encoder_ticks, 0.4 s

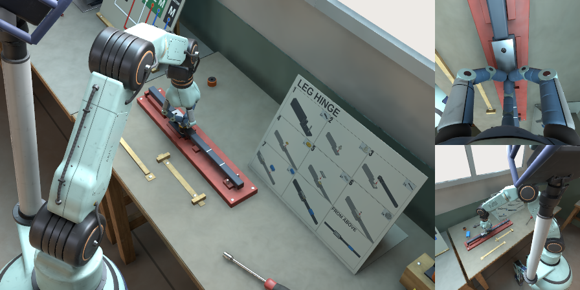R joints -45 25 98 -9 51 75, 344 354 902, 0 0 -100, 91 -42 0, 5, tips 0 -10 132, 9 5 132, -8 7 132. Torso joints 208. Base. Camera 2 -694 1996, 27 62 -74, 92 -39 1
1540,2332,3160,1944,2623,2902,5,0,-10,132,9,5,132,-8,7,132,208,0,0,2048

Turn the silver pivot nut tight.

1537,2334,3160,1940,2624,3462,0,0,-6,129,2,5,128,-2,0,127,208,0,0,2048
